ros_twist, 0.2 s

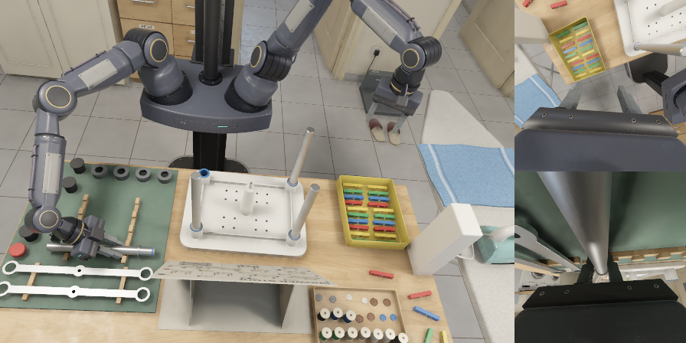R 619 -212 33, 0 71 -71, -100 -1 0, 24. L 358 500 382, 0 0 -100, -44 -90 0, 66. Base. Camera 1086 65 1061, -61 10 -79, 0 99 13

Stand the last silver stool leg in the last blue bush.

right_twist: {linear: {x: 0.000, y: -0.001, z: 0.066}, angular: {x: 0.00, y: 0.00, z: 0.00}}
right_gripper: {position: 0.010}
left_twist: {linear: {x: 0.000, y: 0.000, z: 0.000}, angular: {x: 0.00, y: 0.00, z: 0.00}}
left_gripper: {position: 0.066}
cmd_vel: {linear: {x: 0.000, y: 0.000}, angular: {z: 0.00}}
